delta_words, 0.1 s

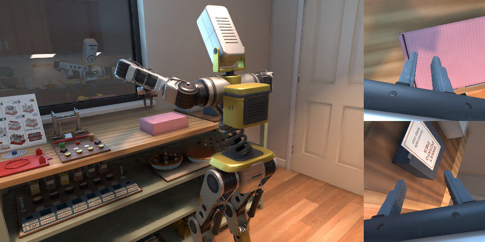R 226 303 1633, 6 64 77, 5 -77 63, 64. L -216 298 1443, -6 95 30, 98 0 20, 24. Base. Camera 453, -1 27 96, 100 4 0

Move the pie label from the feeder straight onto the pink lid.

R left 15 down 14 near 1 tipaway 8 tipright 1 close 34 L right 0 tipaway 0 B500500500
